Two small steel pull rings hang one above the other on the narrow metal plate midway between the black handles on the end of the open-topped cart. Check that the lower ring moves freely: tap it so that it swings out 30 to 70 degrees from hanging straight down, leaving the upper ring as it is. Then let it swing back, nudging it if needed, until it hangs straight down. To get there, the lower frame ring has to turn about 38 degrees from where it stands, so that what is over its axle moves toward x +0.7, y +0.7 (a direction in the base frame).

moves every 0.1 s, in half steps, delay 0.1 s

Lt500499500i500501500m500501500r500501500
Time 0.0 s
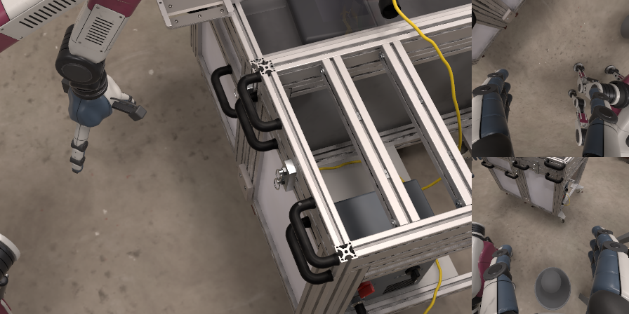C561 R447773278551566555578491438126t500425645i523574647m500574647r477574647e379681201 L449797421500600500456500410126t500576645i523426647m500426647r477426647e473664413

L514502496499500496500t500491500i500509500m500509500r500509500
L532504491498500491500t500488500i500512500m500512500r500512500
L555506485496498484500t500489500i500511500m500511500r500511500
L575508481495492475500t500491500i500511500m500511500r500511500
L584510479492486472500t500493500i500511500m500511500r500511500
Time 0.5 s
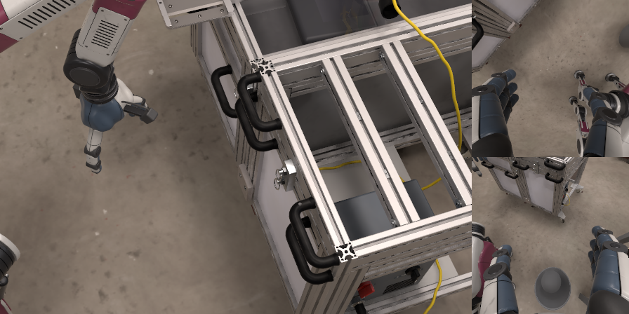C561 R447773278551566555578491438126t500425645i523574647m500574647r477574647e379681201 L457798419508600498457502410109t500564645i523438647m500438647r477438647e473664413

L583512481490480472500t500494500i500511500m500511500r500511500e511516499
L579512482490478472500t500494500i500511500m500511500r500511500e514522496
L575512481488478471500t500493500i500511500m500511500r500511500e509526513
R500500500 L572514484486478471500t500492499i500511500m500511500r500511500
L567514487485478473500t500491499i500511500m500511500r500511500
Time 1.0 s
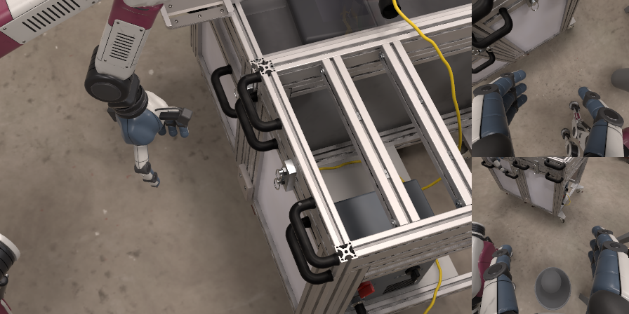C561 R447773278551566555578491438126t500425645i523574647m500574647r477574647e379681201 L479801414534594493476502403084t500556646i523454647m500454647r477454647e475668414

L562516489483478472500t500490500i500510500m500510500r500510500
L559518491483480472500t500490500i500505500m500505500r500505500
L554520493483480474500t500490500i500504500m500504500r500504500
L550520492481480473500t500490500
L543520496479482473500t500500499
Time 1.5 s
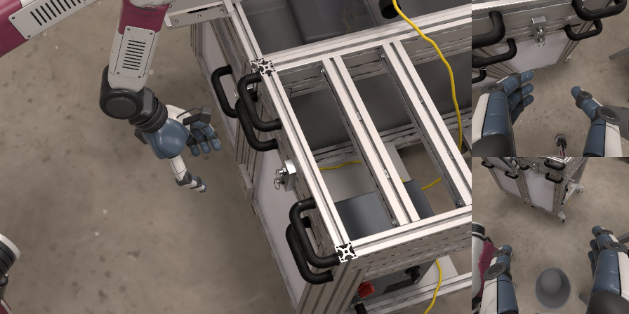C561 R447773278551566555578491438126t500425645i523574647m500574647r477574647e379681201 L496806411557581489494490401061t500543645i523464647m500464647r477464647e474679426

L540522499478482475500t500492499i500506499m500506499r500506499e478568558
L533522502480484477500t500496500i500500499m500500499r500500499e479564548
L526520504483488480500t500492499i500503499m500503499r500503499e476560545
L518518503488492486500t500498500i500497500m500497500r500497500e482546532
L513512504492496491500
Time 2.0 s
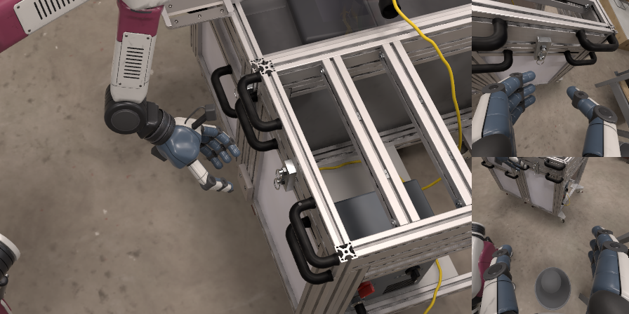C561 R447773278551566555578491438126t500425645i523574647m500574647r477574647e379681201 L506811411574566485504474404051t500536645i523468646m500468646r477468646e469695439

L506506502495498494500
hold
L500502500
hold
hold
L506518500
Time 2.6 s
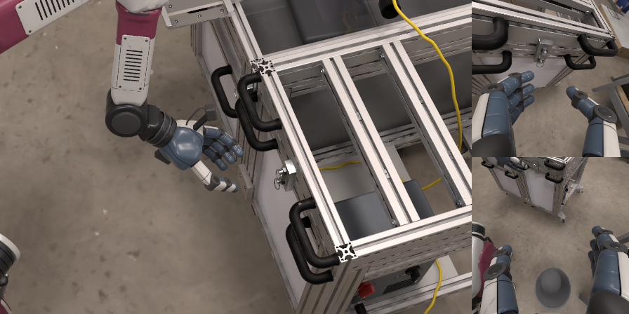C561 R447773278551566555578491438126t500425645i523574647m500574647r477574647e379681201 L507812411576563485505471404053t500536645i523466646m500466646r477466646e468699442

L517540499
L528562498
L539572497
L542576498
L543570496
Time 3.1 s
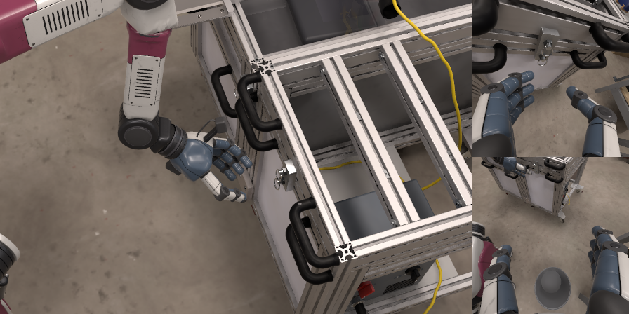C561 R447773278551566555578491438126t500425645i523574647m500574647r477574647e379681201 L513824411577562485505471404053t500536645i523465646m500465646r477465646e472710437

L540556493
L538538493
L536522492
L533510489
L525502487
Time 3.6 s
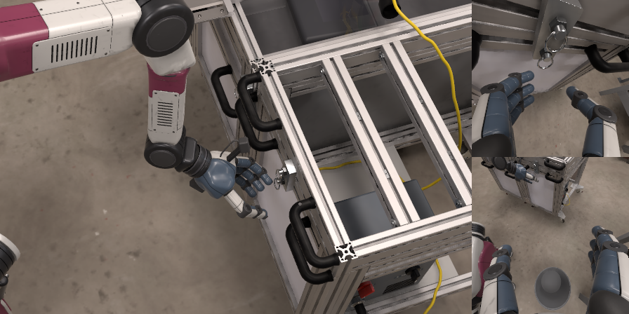C561 R447773278551566555578491438126t500425645i523574647m500574647r477574647e379681201 L524837409577562484505471405053t500536645i523465646m500465646r477465646e476721427

L515496486
L505492489
L500492492
L498492493
L495494496
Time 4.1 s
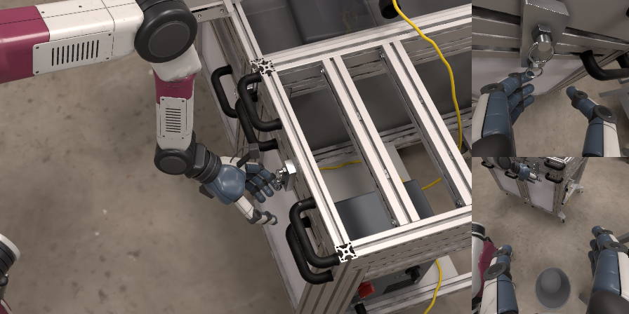C561 R447773278551566555578491438126t500425645i523574647m500574647r477574647e379681201 L527836406576563485505471404053t500536645i523465646m500465646r477465646e477721425

L494496498
L494496498
L494496498
L492496498
L492496498
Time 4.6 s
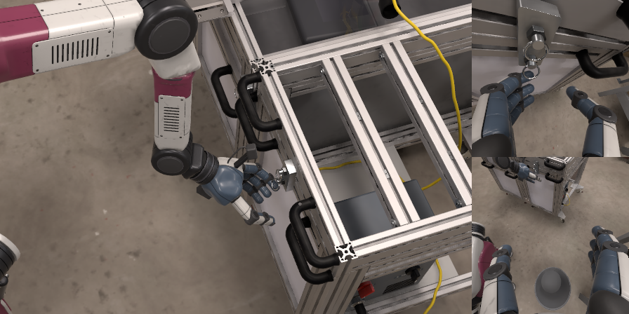C561 R447773278551566555578491438126t500425645i523574647m500574647r477574647e379681201 L526835405576563485505471404053t500536645i523465646m500465646r477465646e477720425

L492498498
L487502496
L481506494
L478502491
L478494491
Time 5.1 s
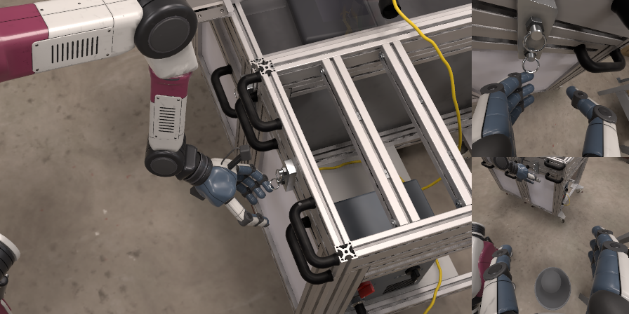C561 R447773278551566555578491438126t500425645i523574647m500574647r477574647e379681201 L522835404576563485505471404053t500536645i523465646m500465646r477465646e477720425

L481486492
L487480494e501482502
L493486496
hold
hold
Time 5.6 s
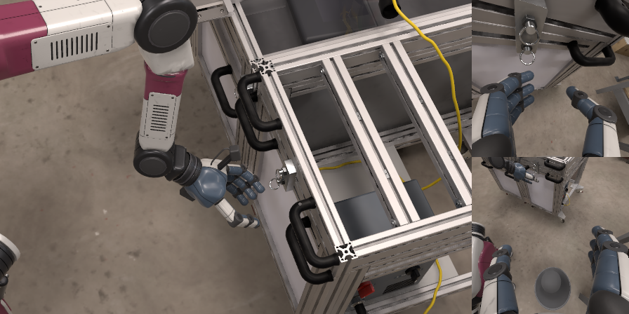C561 R447773278551566555578491438126t500425645i523574647m500574647r477574647e379681201 L518832402576563485505471404053t500536645i523465646m500465646r477465646e477717426

hold
hold
L504492501
L510486503
L513490504
L515500505
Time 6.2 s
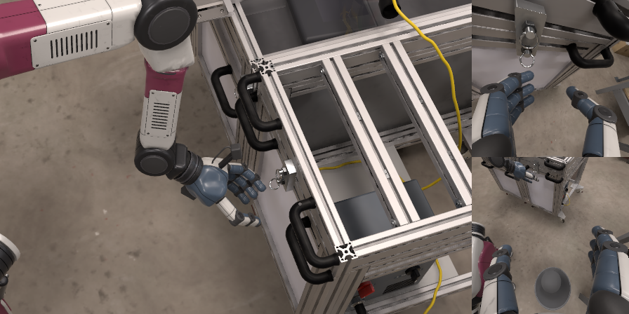C561 R447773278551566555578491438126t500425645i523574647m500574647r477574647e379681201 L519830403576563485505471404053t500536645i523465646m500465646r477465646e477716427

L515508507
L513510504
L511510503
L511510503
L508508502
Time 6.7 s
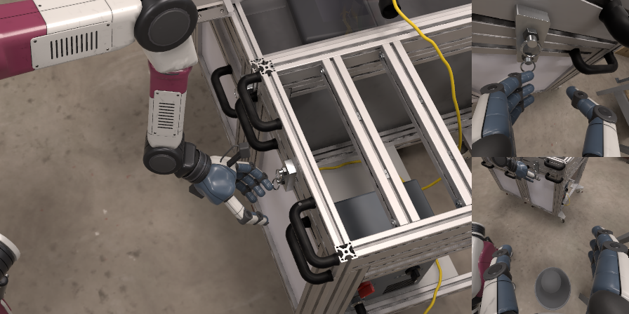C561 R447773278551566555578491438126t500425645i523574647m500574647r477574647e379681201 L523832404576563485505471405053t500536645i523465646m500465646r477465646e477717426

L506504502
L504502501
hold
hold
hold
L488496498i500500501
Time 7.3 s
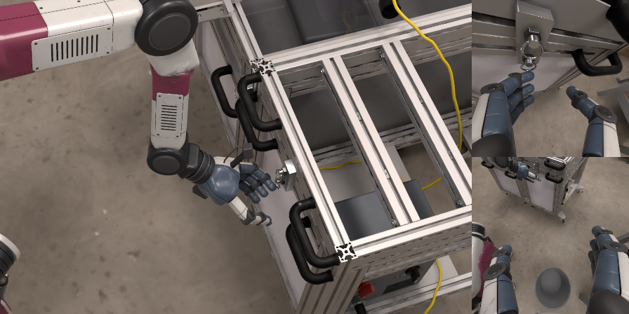C561 R447773278551566555578491438126t500425645i523574647m500574647r477574647e379681201 L524833404576563485505471404053t500536645i523466646m500465646r477465646e477718425

L470490495t500505500i500495501m500496500r500496500
L452474494t500513500i500487500m500487500r500487500
L440460492t500521500i500480500m500479500r500479500
L431444492t500527500i500476499m500474500r500474500
L425432492t500529500i500472500m500472500r500472500
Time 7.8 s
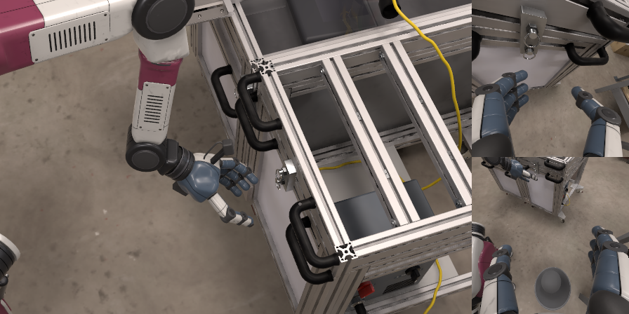C561 R447773278551566555578491438126t500425645i523574647m500574647r477574647e379681201 L513826403576563485505471404080t500548645i523451647m500451647r477451647e476714430

L423426493t500524500i500483501m500484501r500484501e474450544
L425426492t500514499i500491500m500491500r500491500e473450542
L435434493t500507499i500495499m500495499r500495499
L445444494m500496499r500496499
L459458496
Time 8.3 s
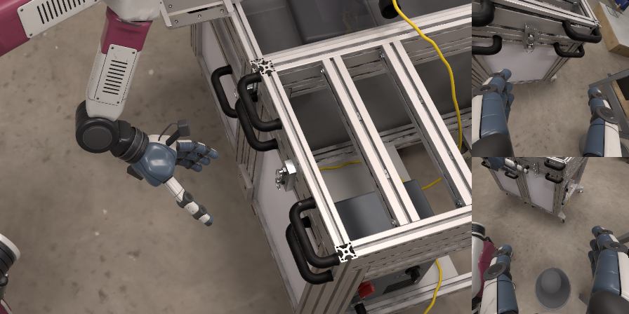C561 R447773278551566555578491438126t500425645i523574647m500574647r477574647e379681201 L494808401576563485505471404126t500574645i523429647m500428647r477428647e469701441

L472470496
L486486498
L496496501
hold
hold
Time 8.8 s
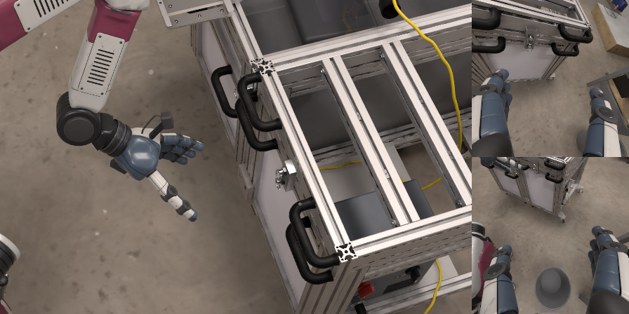C561 R447773278551566555578491438126t500425645i523574647m500574647r477574647e379681201 L489802401576563485505471404126t500576645i523426646m500426646r477426646e467697443

hold
hold
hold
hold
hold
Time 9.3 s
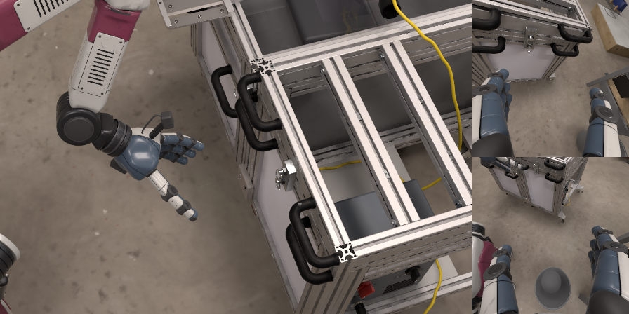C561 R447773278551566555578491438126t500425645i523574647m500574647r477574647e379681201 L489802401576563485505471404126t500576645i523426646m500426646r477426646e467697443

hold
hold
hold
hold
hold
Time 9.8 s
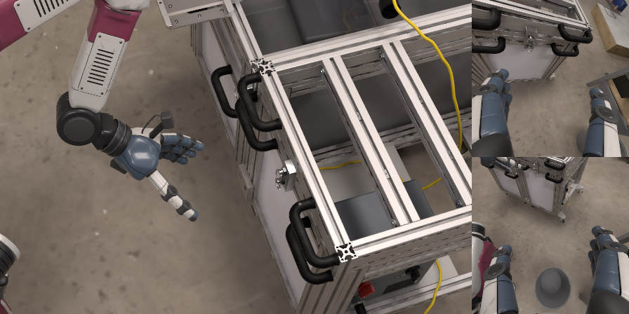C561 R447773278551566555578491438126t500425645i523574647m500574647r477574647e379681201 L489802401576563485505471404126t500576645i523426646m500426646r477426646e467697443

done
